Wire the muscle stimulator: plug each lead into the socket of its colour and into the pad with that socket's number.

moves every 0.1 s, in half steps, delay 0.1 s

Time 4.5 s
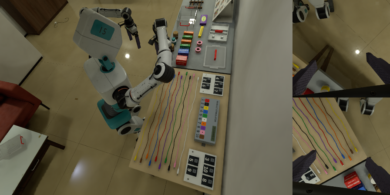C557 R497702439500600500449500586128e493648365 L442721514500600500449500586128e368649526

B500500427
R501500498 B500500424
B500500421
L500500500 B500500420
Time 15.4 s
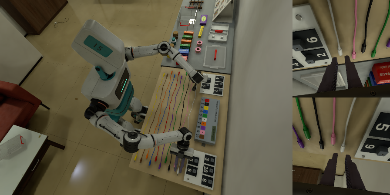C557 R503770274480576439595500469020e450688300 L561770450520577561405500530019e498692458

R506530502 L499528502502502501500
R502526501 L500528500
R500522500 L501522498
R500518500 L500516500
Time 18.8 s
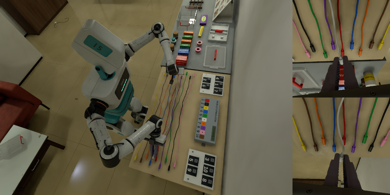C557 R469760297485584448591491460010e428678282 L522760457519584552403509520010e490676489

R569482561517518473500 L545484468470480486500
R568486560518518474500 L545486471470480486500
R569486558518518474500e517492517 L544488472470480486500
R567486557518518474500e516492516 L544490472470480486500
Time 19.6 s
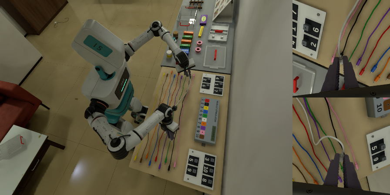C557 R499753323509596474568475431010e438676290 L541754444524595518406527481010e487678496

R570488554520518472500 L544494475470480486500
R568488553518518474500 L543496477472480488500
R569488551517518473500 L543496477472482488500
R570490549517518473500 L545496478470482486500
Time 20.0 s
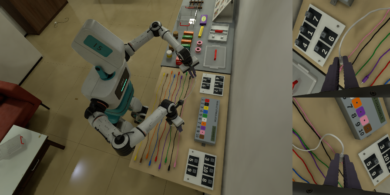C557 R516750336527595485550473418010e444677295 L552752438533595499414529458010e486681500

R571490548518518474500 L545500478470480486500
R573492546518518474500 L545498478469480488500
R574490545517518473500 L544498479469480488500e496510509
R574490540517518473500e520510524 L544500482470480486500
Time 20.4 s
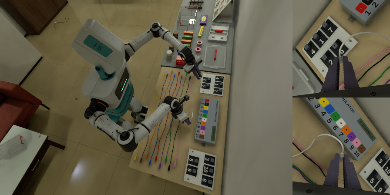C557 R531748346543590492532477408010e449680301 L562752433542589484424525440010e485685502

R575494536520518472500e522512525 L543502481472480488500
R579502531520518472500 L541508483472480488500
R576512524517518473500 L541516487470478486500
R560526515517518473500 L535528493470478486500
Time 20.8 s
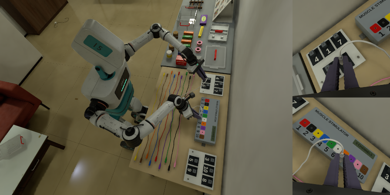C557 R548748354560580497515485402010e454685307 L571753429554580473437517424010e485689503

R540538506517520473500 L525538496470480486500
R518540498517520473500 L514538498470480486500
R504534498517516475500 L503530502472482490500
R498518499510510485500 L499516502482490495500
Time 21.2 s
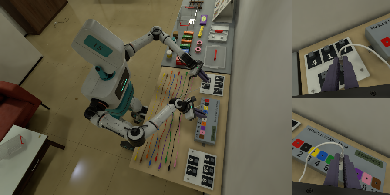C557 R556756355574567497499496400010e454694305 L576761429565568466451504413010e483697507

R498506499503504495500
hold
hold
hold
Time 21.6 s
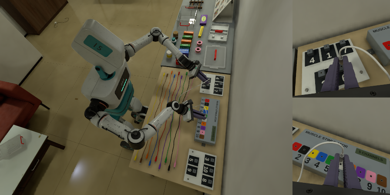C557 R555757355577564497496500400010e454696305 L576762429567565464453500412010e483698508

L500500500500498500500
hold
hold
L502502501
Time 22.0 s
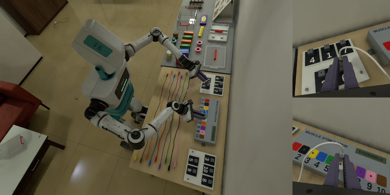C557 R555757355577564497496500400010e454696305 L576762429568565465454500411010e483698507

R501506498 L502506504501500498500
R503514495 L503510507
R502516497 L502510504
R501512498 L502510501
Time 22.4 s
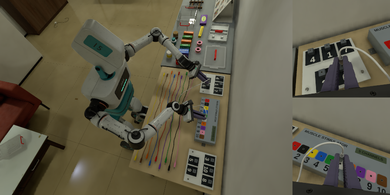C557 R556758355577564497496500400010e454696305 L576763429568564465454501411010e483699508

R500512500 L500512500
R500516500 L500516500
R498528499500500503500 L500522500
R497540498501500506500 L499530502502498504500
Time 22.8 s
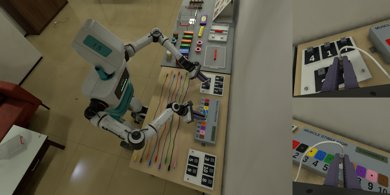C557 R556760355578563496496499400010e454698305 L576766429569564465454501411010e483701507

R495554497502500511500e506510509 L495542504504498508500
R498550496500500510500 L494552505505500511500
R495546497500500510500 L493552507505500511500
R495552497 L493554507
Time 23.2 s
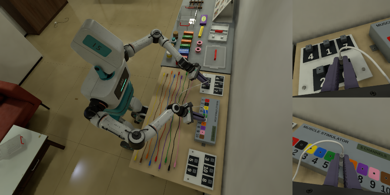C557 R555763355577564497496500400010e454699305 L576768429569564465454501411010e484702506

L493556507
R496552495500502514500
hold
hold
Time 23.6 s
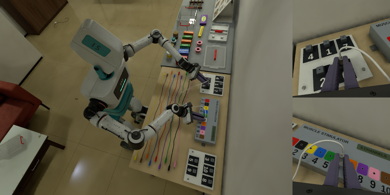C557 R555763355577563497496500400010e454700305 L576768429569563465454501411010e483702506

R498536496500500510500 L495538504506500509500
R501520498501500506500 L499522502504500505500
R501508498500502503500 L502510501500500503500
R503498500499502502500 L502500501e499492502
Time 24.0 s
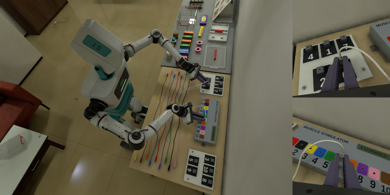C557 R555763355577563497496500400010e454700305 L576768429569563465454501411010e483703507

R503496500 L502496501500500500500e500490500
R503496500500500500500
hold
hold
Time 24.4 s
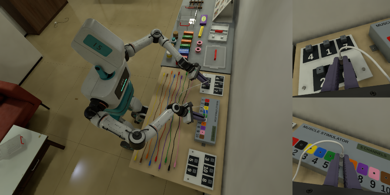C557 R555763355576564497496500400010e454699305 L576768429569564465454501411010e483702507

R503496500501500498510 L503496500500498500510
R503496500500500497509 L503498500500500500509
hold
L502498501500500497500
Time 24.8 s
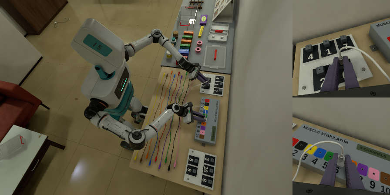C557 R556763355577564497496500400020e454699305 L576768429568564465454501411020e483701507

R498502499 L496502502
R488496499 L489496505
R478486499499498502500 L481488509502500501500
R466472496492492511500 L476478513513508506500
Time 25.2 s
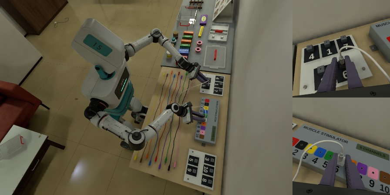C557 R553761355577564497497500400019e453698303 L574766431569564466454501411019e482701509

R455464491485486521500 L474474516525516510500
R449462482484482526500 L474472516528520512500
R448464473483480527500 L474474516530520514500
R450466463482480526500 L477472516530520514500
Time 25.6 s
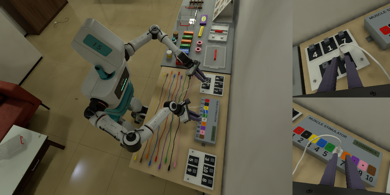C557 R543753351565576498510488401019e449686299 L569760434559575471443514419019e481692509

R451468455482482526500 L477472516530522514500
R452474449483482527500 L480472518530520514500
R458480446480480528500e479466488 L481470521530520514500
R461484441480480528500 L482470522531520512500
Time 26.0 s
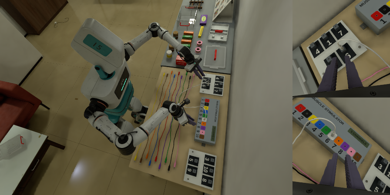C557 R534747342552585496525480405019e444680295 L565755437548585479431523432019e482688508

R461488441482482526500 L484472523529520511500
R462492439482482526500 L484474526528520512500
R463494437482482526500 L486476530530520514500
R463496437482482526500 L487480532530520514500
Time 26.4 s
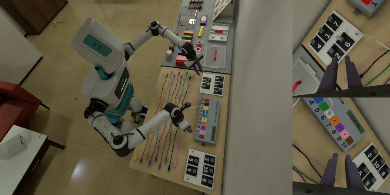C557 R524745327533594488545473415019e440675292 L561748444537593494418529452019e484681503

R462498436482480526500 L487486535531520512500
R462502436482480526500 L486494537531520512500e509480477
R463504437482482526500 L488500538528518512500e507482480
R463508437482482526500 L487512535528518512500
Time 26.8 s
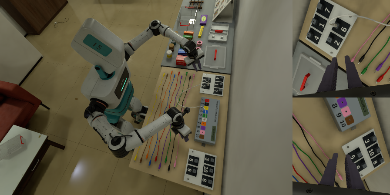C557 R516745313517596479562473426019e439674291 L558746452528595510409530472019e486677498

R465510439482482526500 L489522534531520512500
R463514437480482525500 L490528528531520512500
R465520439480480525500 L492532521530520514500
R465526441482480526500 L495536518528520512500
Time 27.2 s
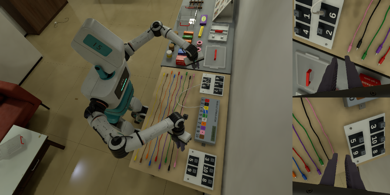C557 R508748299503594467577477440019e439675291 L555752458522594527403525492019e489678493

R467532443482482526500 L495540514529520511500
R470542449482482526500 L498540510529520511500
R475548456482482526500e518516513 L495540507530520514500
R480558466482482526500e525520520 L498540506528520512500
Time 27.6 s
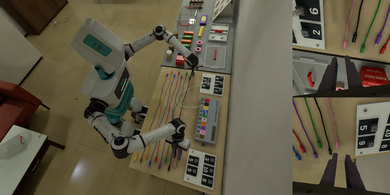C557 R502757288490588454588486454019e441678292 L555760460519588544402515512019e493681484

R486562475480480525500 L499542504529520511500
R490558486482480526500 L499542502529520511500
R496546492484482523500 L500538500526518511500
R498526499491490513500 L500522500517510507500
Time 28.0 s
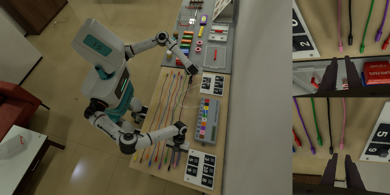C557 R499769284481578440595499469019e449685298 L554769461519578559404502528019e497686473

L499508502506504502500
R500498500498500499500
hold
R502502501500500500500 L501502498
